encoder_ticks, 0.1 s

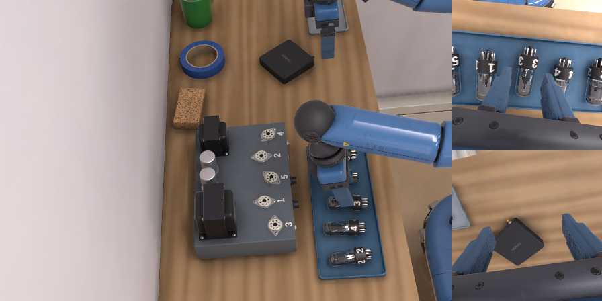R joints 10 15 99 0 -114 -10, 508 -289 117, 0 0 -100, 0 100 0, 94. L joints -14 24 74 2 -113 8, 510 102 65, -26 3 -96, 11 99 0, 42. Torso joints 723. Camera 635 886 1217, 8 -62 -78, -99 2 -11
2159,2216,3175,2048,753,1936,94,1892,2324,2890,2074,757,2141,42,723

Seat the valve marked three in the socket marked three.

2159,2217,3174,2048,753,1936,94,1895,2352,2798,2084,757,2139,42,723
